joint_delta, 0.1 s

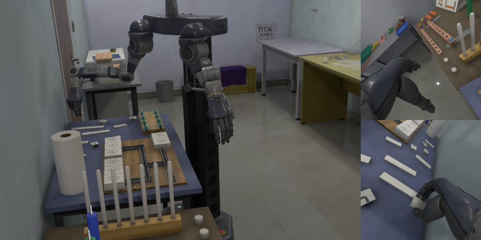R joints 93 53 -64 59 82 -94 -97, 330 -537 84, 0 0 -100, 58 82 0, 23, tips 15 27 124, 24 65 125, 6 65 125, -10 42 57, -22 41 51. L joints 105 28 -49 120 16 -99 16, 267 537 216, 0 0 -100, -50 -87 0, 96, tips 15 12 123, 21 -106 124, 4 -106 125, -13 -107 122, -28 -104 102. Torso joints 651. Base. Camera 1233 1578 772, -58 -75 -33, -78 62 -6

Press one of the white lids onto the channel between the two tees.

R554436467642471501574485t501519494i499491497m500491496r500500500l500500500 L501498499499499502499500 B500500500
